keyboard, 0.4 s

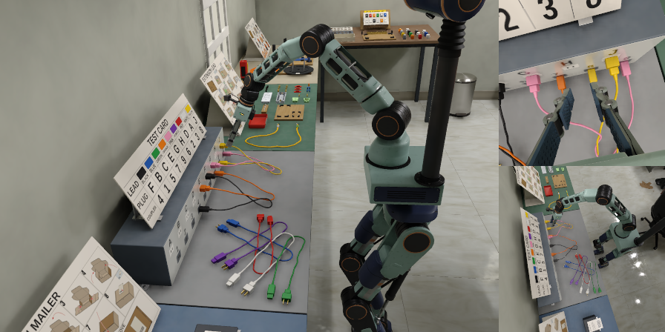R -132 799 1681, -42 91 5, 11 -1 99, 33. Base. Camera 968, -3 48 87, 100 7 0

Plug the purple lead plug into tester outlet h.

> d5 f3 s115 q8
